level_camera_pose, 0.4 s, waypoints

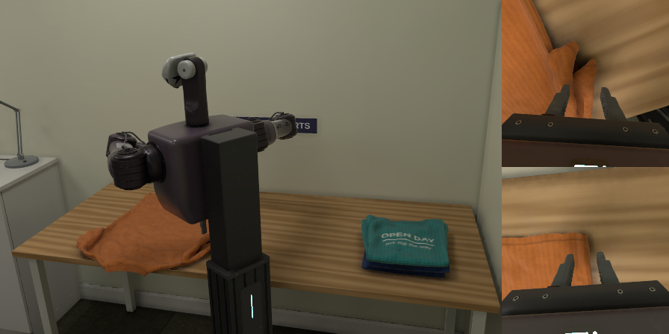R -116 859 2134, 8 96 28, 96 0 -27, 36. L -196 860 1709, 0 100 0, 72 0 -70, 49. Base. Camera 938, -2 33 94, 100 5 0
R471715783508596528596500473036 L451715677500600500572500430049 B500500500

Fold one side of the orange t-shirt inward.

R470722785 L452722677500600501572501430046
